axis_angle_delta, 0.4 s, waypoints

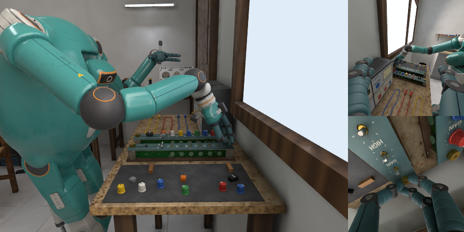R 598 -152 58, 50 4 -86, 36 90 26, 0, tips 0 -13 143, 12 12 146, -12 -7 142. L 368 293 339, 29 -96 -7, -96 -29 4, 126, tips 0 75 145, 12 -74 147, -12 -74 147. Base. Camera 425 -809 314, -1 97 -25, 100 1 -2

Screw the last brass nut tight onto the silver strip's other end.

right position: -0.3 0.1 -0.5; rotation: 0.01 0.02 -1.00 16.1; thumb: 0.0 1.8 -0.9; index: 0.0 -1.9 -0.9; middle: 0.0 -0.8 -0.5
left position: 0.0 0.0 0.1
base: 0.0 0.0 0.0
